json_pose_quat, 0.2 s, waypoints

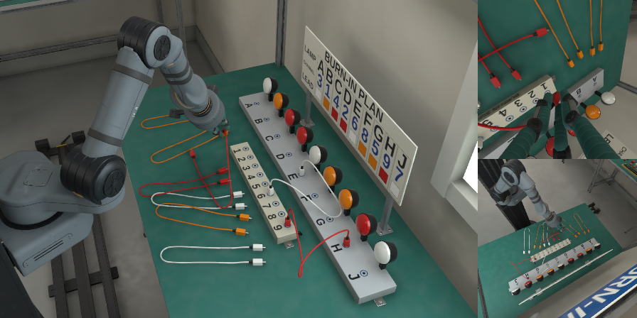R 639 29 952, 52 22 -82, 0 97 26, 17. Base. Camera -146 -888 1945, 50 54 -68, 72 -69 -2
{"arm": {"position": [0.639, 0.029, 0.952], "rotation": [0.270, 0.035, 0.954, 0.127], "gripper": 0.017}, "base": [0.000, 0.000, 0.000]}

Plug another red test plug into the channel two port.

{"arm": {"position": [0.652, 0.018, 0.948], "rotation": [0.227, -0.019, 0.973, 0.031], "gripper": 0.008}}
